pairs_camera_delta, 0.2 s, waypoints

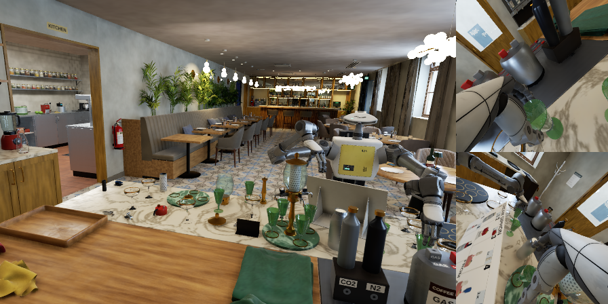R 476 82 1469, -3 98 20, 41 20 -89, 104, tips 9 -10 133, 25 112 135, 7 113 135, -11 113 131. L 836 367 1146, -3 98 20, 40 -17 90, 59, tips 12 -12 134, 26 -86 135, 7 -87 135, -11 -44 65. Base. Camera 702, 3 -98 -21

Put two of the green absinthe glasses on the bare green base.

R: position x=+0 y=+0 z=+0 | L: position x=+1 y=-5 z=-1 grip=-15 thumb thumb_x=+1 thumb_y=-15 thumb_z=-1 index index_x=-1 index_y=+9 index_z=-1 middle middle_x=+0 middle_y=+7 middle_z=-2 ring ring_x=+0 ring_y=-1 ring_z=-3 | base forward=+0 left=+0 turn_left=+0.0
